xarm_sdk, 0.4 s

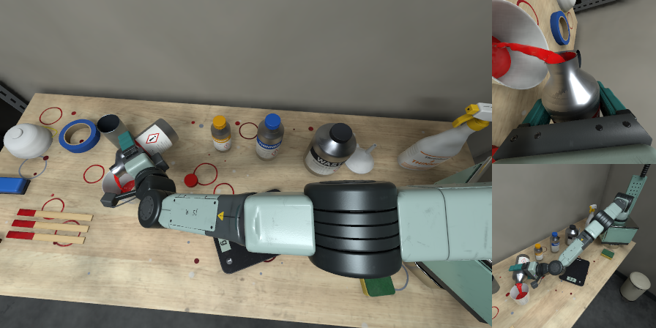R 446 -685 132, -9 -94 -34, 4 -34 94, 76. Camera 415 -301 644, -28 -31 -91, -76 65 1
arm.set_servo_cartesian([445.8, -685.3, 132.4, 109.7, 3.7, -4.1])
arm.set_gripper_position(690)

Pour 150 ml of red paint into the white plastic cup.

arm.set_servo_cartesian([445.6, -685.3, 132.7, 109.4, 4.1, -4.2])
arm.set_gripper_position(497)
